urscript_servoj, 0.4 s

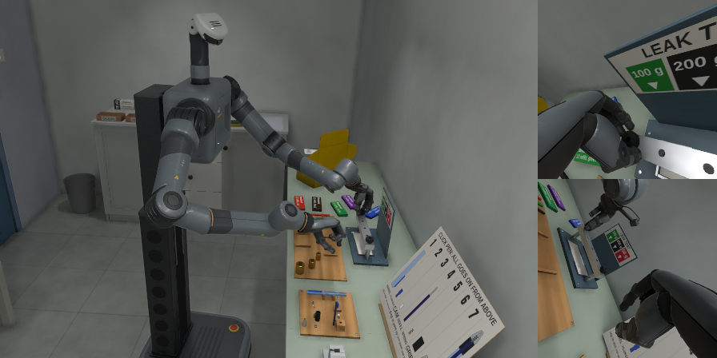R joints 0 62 -36 112 -7 -16 37, 555 -238 150, 53 -4 -85, 67 64 39, 8, tips 16 29 124, 25 63 125, 6 44 75, -13 40 67. L joints 39 13 -45 66 -1 -88 97, 661 126 99, 3 -2 -100, -63 -77 -1, 27, tips 17 -23 124, 25 -67 125, 6 -67 124, -14 -42 57. Torso joints 810. Base. Camera 489 -1420 897, -12 90 -41, 99 15 4
servoj([-0.0018, 1.0833, -0.6293, 1.9524, -0.1226, -0.2763, 0.6540]) # right
rq_move(234) # right
set_thumb([0.016, 0.029, 0.124]) # right
set_index([0.025, 0.063, 0.125]) # right
set_middle([0.006, 0.044, 0.075]) # right
set_ring([-0.013, 0.040, 0.067]) # right
servoj([0.6882, 0.2293, -0.7815, 1.1577, -0.0102, -1.5310, 1.6857]) # left
rq_move(182) # left
set_thumb([0.017, -0.023, 0.124]) # left
set_index([0.025, -0.067, 0.125]) # left
set_middle([0.006, -0.067, 0.124]) # left
set_ring([-0.014, -0.042, 0.057]) # left
set_torso([0.810])
set_base([0.000, 0.000, 0.0000])

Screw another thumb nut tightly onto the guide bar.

servoj([-0.0009, 1.0825, -0.6301, 1.9512, -0.1227, -0.2769, 0.6534]) # right
set_thumb([0.016, 0.029, 0.123]) # right
servoj([0.7093, 0.2308, -0.7725, 1.1213, 0.0086, -1.5232, 1.6603]) # left
rq_move(100) # left
set_thumb([0.017, -0.010, 0.124]) # left
set_index([0.026, -0.082, 0.125]) # left
set_middle([0.006, -0.083, 0.124]) # left
set_ring([-0.013, -0.040, 0.065]) # left
set_base([0.000, 0.000, -0.0003])
